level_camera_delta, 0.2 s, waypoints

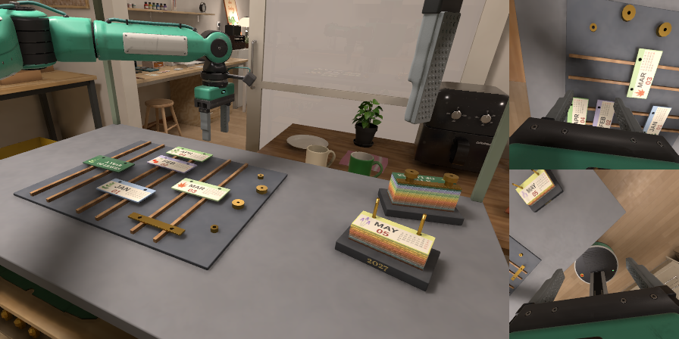R 158 53 179, 0 100 0, 51 0 -86, 110. L -92 265 778, 0 100 -1, -47 -1 -88, 72. Base. Camera 387, 2 43 90, 100 -4 0

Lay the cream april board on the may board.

R500500500 L458522541500498500500 B500500500
